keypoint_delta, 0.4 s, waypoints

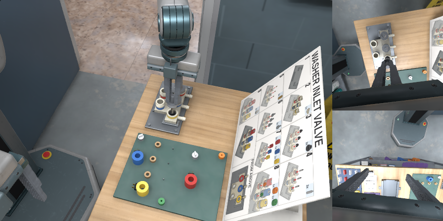R -256 538 173, 0 100 0, 36 0 93, 128. L 21 673 592, 0 100 0, 96 0 -27, 13. Camera 776, 0 78 63, 100 0 0

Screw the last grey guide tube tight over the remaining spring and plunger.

R500500500500500499500501500 L501512499486500505511500499
